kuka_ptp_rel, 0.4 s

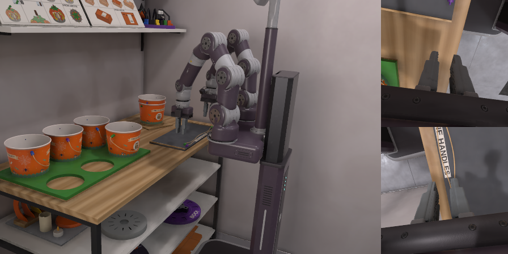R joints 27 4 16 129 16 36 52, 298 -272 123, 0 18 -98, 100 -4 -1, 22. L joints -26 -5 33 118 -1 34 114, 307 72 118, 0 1 -100, -100 5 0, 22. Torso joints 682. Base. Camera -355 1556 628, 37 -89 -29, -92 -40 6

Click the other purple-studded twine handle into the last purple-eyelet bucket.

R: PTP_REL {A1 -0.55, A2 -0.24, A3 -0.06, A4 0.22, A5 -0.11, A6 -0.09, A7 0.65}
L: PTP_REL {A1 0.56, A2 -0.06, A3 0.09, A4 0.12, A5 0.23, A6 -0.21, A7 -0.74}
SET_base({forward 3.4, left -90.1, turn_left 0.40})
